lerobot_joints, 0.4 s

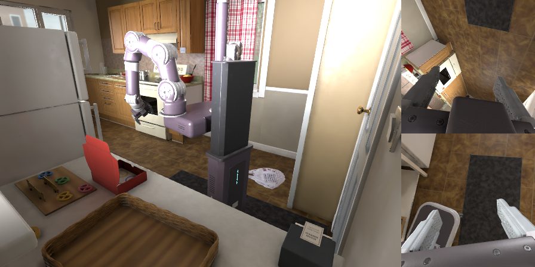R joints 61 9 60 111 90 32 0, 263 -314 128, 46 26 -85, 50 -87 0, 94. L joints 20 12 47 115 -70 -44 -125, 404 165 193, 52 -52 -68, 13 83 -54, 94. Torso joints 760. Base. Camera -769 758 566, 69 -63 -36, -67 -74 1
{"right_j1.pos": 60.8, "right_j2.pos": 9.2, "right_j3.pos": 59.9, "right_j4.pos": 111.4, "right_j5.pos": 89.6, "right_j6.pos": 32.0, "right_j7.pos": -0.4, "right_grip.pos": 100, "left_j1.pos": 19.7, "left_j2.pos": 12.2, "left_j3.pos": 47.0, "left_j4.pos": 114.7, "left_j5.pos": -70.4, "left_j6.pos": -44.3, "left_j7.pos": -125.0, "left_grip.pos": 100, "t1.pos": 759.8, "forward.pos": 0.0, "left.pos": 0.0, "turn_left.pos": 0.0}

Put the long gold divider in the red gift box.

{"right_j1.pos": 60.8, "right_j2.pos": 9.2, "right_j3.pos": 59.9, "right_j4.pos": 111.4, "right_j5.pos": 89.7, "right_j6.pos": 32.0, "right_j7.pos": -0.4, "right_grip.pos": 100, "left_j1.pos": 34.8, "left_j2.pos": 19.3, "left_j3.pos": 39.8, "left_j4.pos": 112.9, "left_j5.pos": -81.9, "left_j6.pos": -44.6, "left_j7.pos": -107.9, "left_grip.pos": 88, "t1.pos": 759.8, "forward.pos": 0.0, "left.pos": 0.1, "turn_left.pos": 0.0}
